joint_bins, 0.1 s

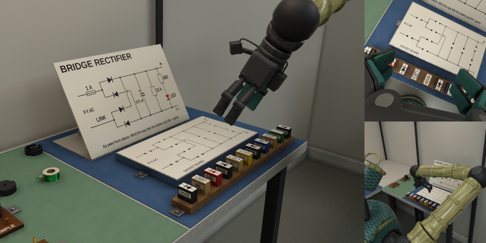R joints 125 25 75 120 90 73 91, 633 71 127, 46 7 -88, 8 -100 -3, 112. Torso joints 482. Camera 273 791 410, 53 -77 -36, -82 -58 2

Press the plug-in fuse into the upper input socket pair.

126 129 130 128 133 134 132 255 128
